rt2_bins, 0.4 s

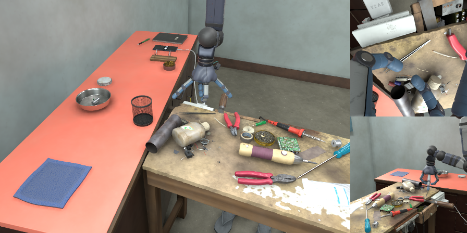R 209 35 69, 10 1 -99, 88 47 9, 25, tips 0 -23 133, 114 0 129, 0 17 133, -114 0 129. Base. Camera 1117 301 667, -74 -32 -59, -39 92 0

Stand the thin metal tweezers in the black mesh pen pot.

0 120 159 120 128 136 136 227 128 131 127 127 128 129 128 125 127 129 128 129 128 128 128
